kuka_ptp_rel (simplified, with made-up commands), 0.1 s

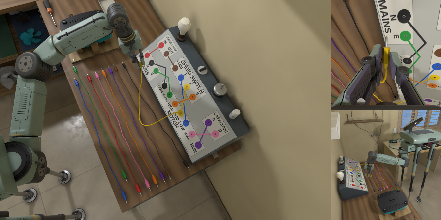R joints -68 105 73 72 -111 -95 -86, 779 240 159, 23 -23 -95, 93 -22 28, 13. Torso joints 557. Base. Camera 531 -303 1008, 26 31 -91, 88 -46 10

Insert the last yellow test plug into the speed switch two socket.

PTP_REL {A1 0.46, A2 -1.95, A3 -2.26, A4 0.86, A5 -2.90, A6 2.30, A7 -2.03}
GRIP(3.5)
